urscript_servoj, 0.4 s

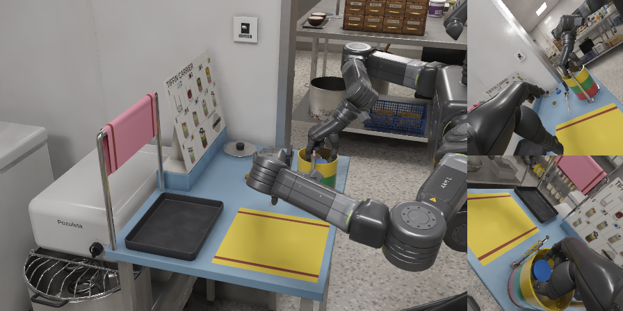R joints 96 30 -94 131 -127 81 -94, 372 -14 962, 0 1 -100, 94 34 1, 27, tips 15 18 124, 15 76 126, 6 44 66, -10 42 59, -22 41 53. L joints 68 71 -61 94 143 -64 -71, 449 249 1029, 9 -49 -86, -15 85 -50, 96, tips 15 12 123, 21 -106 124, 4 -106 125, -13 -107 122, -28 -104 102. Torso joints 282. Base. Camera 234 1314 1642, 26 -85 -45, -96 -29 0
servoj([1.6741, 0.5178, -1.6390, 2.2944, -2.2175, 1.4214, -1.6423]) # right
rq_move(184) # right
set_thumb([0.015, 0.018, 0.124]) # right
set_index([0.015, 0.076, 0.126]) # right
set_middle([0.006, 0.044, 0.066]) # right
set_ring([-0.010, 0.042, 0.059]) # right
set_little([-0.022, 0.041, 0.053]) # right
servoj([1.1886, 1.2329, -1.0650, 1.6483, 2.5007, -1.1176, -1.2338]) # left
rq_move(0) # left
set_thumb([0.015, 0.012, 0.123]) # left
set_index([0.021, -0.106, 0.124]) # left
set_middle([0.004, -0.106, 0.125]) # left
set_ring([-0.013, -0.107, 0.122]) # left
set_little([-0.028, -0.104, 0.102]) # left
set_torso([0.282])
set_base([0.000, 0.000, 0.0000])

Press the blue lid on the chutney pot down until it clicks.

servoj([1.6738, 0.5174, -1.6393, 2.2943, -2.2188, 1.4214, -1.6417]) # right
rq_move(174) # right
set_thumb([0.015, 0.015, 0.124]) # right
set_index([0.015, 0.078, 0.126]) # right
set_middle([0.006, 0.044, 0.072]) # right
set_ring([-0.010, 0.040, 0.062]) # right
set_little([-0.021, 0.039, 0.057]) # right
set_base([0.000, 0.000, 0.0001])
